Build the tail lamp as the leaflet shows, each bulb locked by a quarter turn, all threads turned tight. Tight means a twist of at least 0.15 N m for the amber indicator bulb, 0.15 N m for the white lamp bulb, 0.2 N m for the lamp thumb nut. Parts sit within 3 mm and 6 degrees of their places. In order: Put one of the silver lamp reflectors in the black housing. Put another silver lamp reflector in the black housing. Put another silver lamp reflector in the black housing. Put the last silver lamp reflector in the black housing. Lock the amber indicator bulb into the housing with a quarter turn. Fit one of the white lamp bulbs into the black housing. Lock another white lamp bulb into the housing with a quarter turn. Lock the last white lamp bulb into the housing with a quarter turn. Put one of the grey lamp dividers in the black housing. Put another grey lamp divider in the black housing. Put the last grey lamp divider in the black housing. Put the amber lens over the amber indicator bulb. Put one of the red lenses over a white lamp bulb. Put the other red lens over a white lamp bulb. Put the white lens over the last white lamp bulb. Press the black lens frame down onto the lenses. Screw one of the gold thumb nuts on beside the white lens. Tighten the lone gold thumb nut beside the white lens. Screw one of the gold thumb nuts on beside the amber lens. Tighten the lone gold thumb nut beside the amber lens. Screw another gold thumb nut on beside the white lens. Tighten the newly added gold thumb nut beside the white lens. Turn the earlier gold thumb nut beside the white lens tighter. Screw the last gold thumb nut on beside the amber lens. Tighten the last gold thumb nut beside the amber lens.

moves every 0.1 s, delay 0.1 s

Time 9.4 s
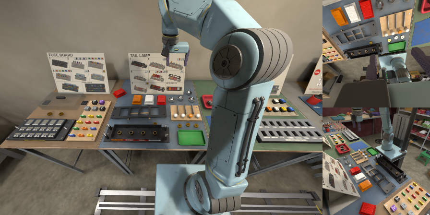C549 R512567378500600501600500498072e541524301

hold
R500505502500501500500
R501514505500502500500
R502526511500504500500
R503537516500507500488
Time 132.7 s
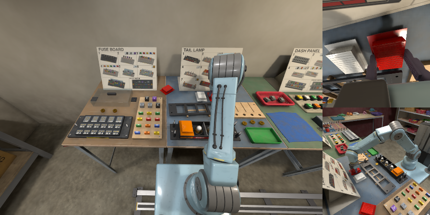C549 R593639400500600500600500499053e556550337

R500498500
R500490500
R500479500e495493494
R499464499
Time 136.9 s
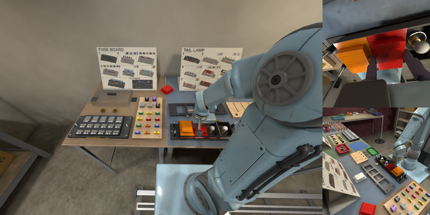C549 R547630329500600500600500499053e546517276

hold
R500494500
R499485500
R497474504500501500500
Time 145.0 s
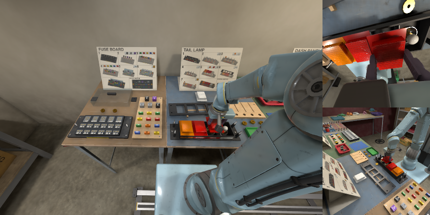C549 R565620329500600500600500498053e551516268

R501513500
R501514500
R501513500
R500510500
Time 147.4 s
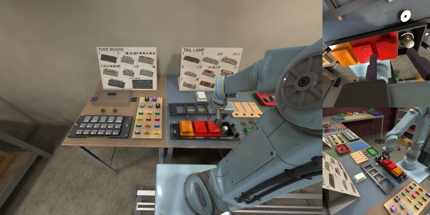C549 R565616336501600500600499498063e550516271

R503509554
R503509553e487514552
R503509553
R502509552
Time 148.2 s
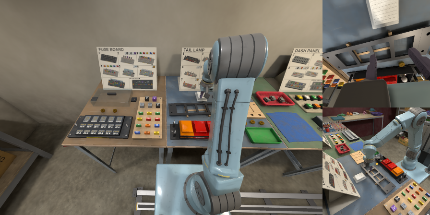C549 R568623382500600500600500498066e544530313

R502506537
R501504523
R501502510
R500501503
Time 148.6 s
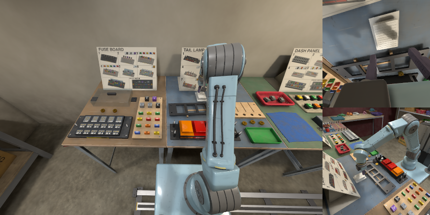C549 R568625396500600500600500498066e544539325

hold
hold
R500506503
R501512507
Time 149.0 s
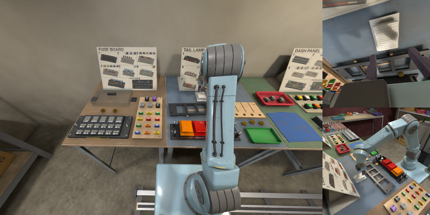C549 R568626396500600500600500498066e544539326

R501518510
R501520510
R501520507
R501517503
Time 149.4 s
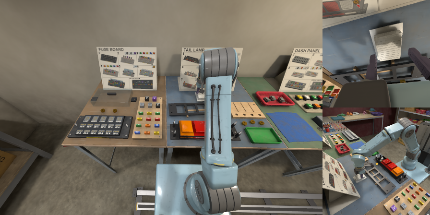C549 R569634400500600500600500498066e545544331

R502512500
R502510500
hold
hold
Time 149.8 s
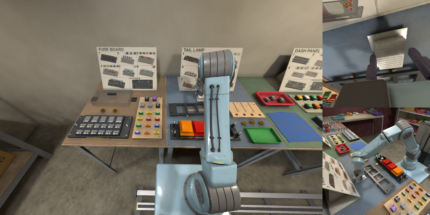C549 R569639400500600500600500498066e545547333

R500499499500500500477
R500500500
hold
hold
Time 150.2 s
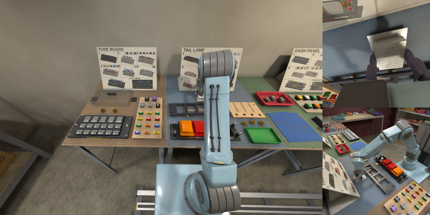C549 R569639400500600500600500498054e545547334

hold
hold
R500498500
R500490500
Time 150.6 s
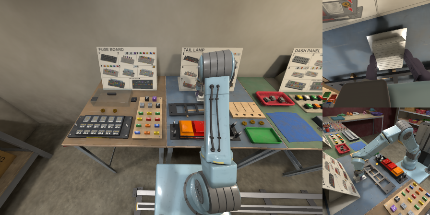C549 R569639400500600500600500498053e545547334

R500478499
R501463498
R501454495e497483482
R504459480
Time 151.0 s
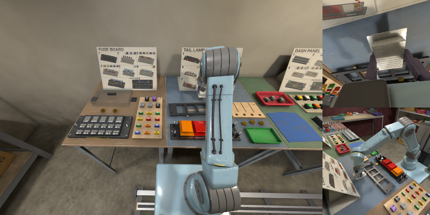C549 R570627399500600500600500498053e545543330

R506472464
R510485452
R510496448
R510500447
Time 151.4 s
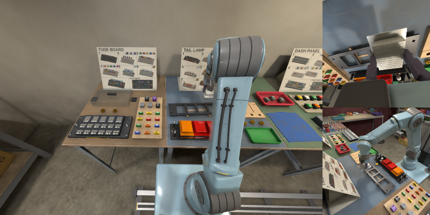C549 R573616383500600501600500498053e546532316

R510500446
R510500447
R510500447
R510500447
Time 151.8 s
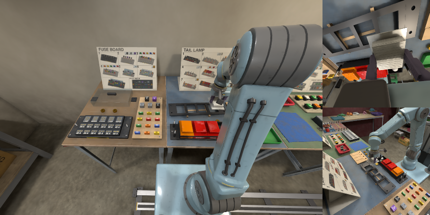C549 R577617360500600501600500498053e548523298

R510500447
R511500446
R510501449
R507507463
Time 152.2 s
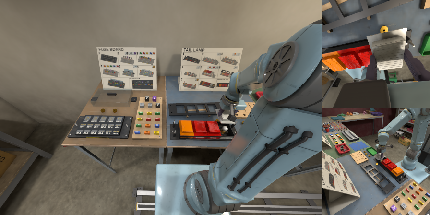C549 R581617336500600501600500498053e551517280

R504512480
R502510493
hold
hold
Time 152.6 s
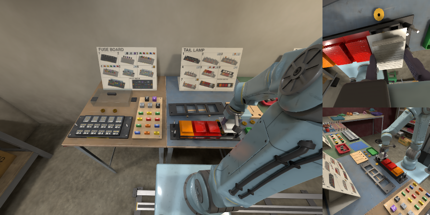C549 R583620328500600500600500498053e553516274

hold
R500508500
R500516499
R500518499
R500514500
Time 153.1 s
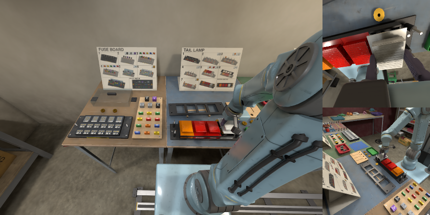C549 R583624328500600500600500498053e553517277

R500508500
hold
R498500500
R497500501
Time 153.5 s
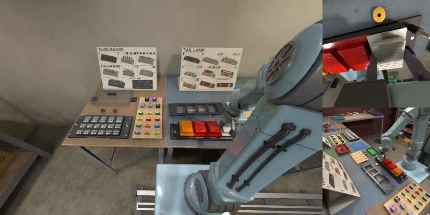C549 R583628328500600500600500498053e553517280

hold
hold
R502499500
R503499500
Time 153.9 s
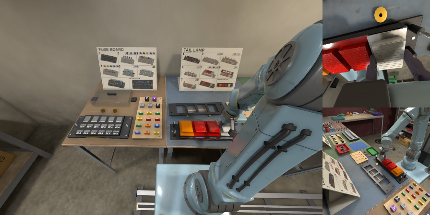C549 R582628328500600500600500498053e553517280

R502500500
R501501500
R500503500
R500506500
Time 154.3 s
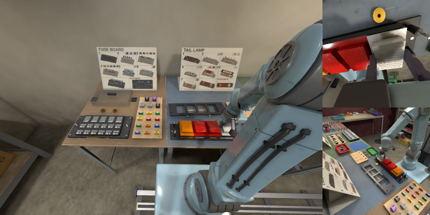C549 R583628328500600500600500498053e553518281

R500505500
R500503500
hold
hold
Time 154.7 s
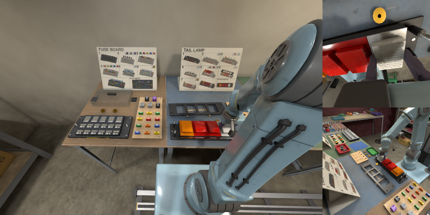C549 R583630328500600500600500498053e553518282

R500501500500500500510
hold
hold
hold
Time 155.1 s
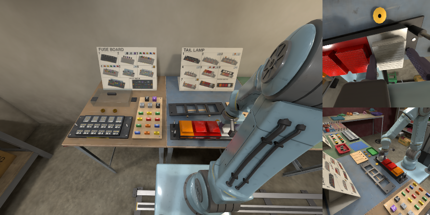C549 R583630328500600500600500498063e553518282

R500495500
R499485500
R496474504
R492466512
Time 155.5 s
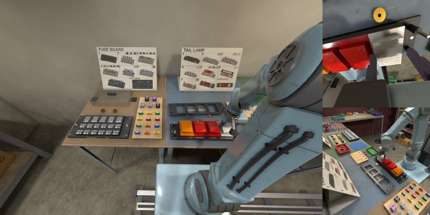C549 R582625328500600500600500498063e553517279

R485473524500499500461
R478492536500498500500
R473507544
R472510546500498500500
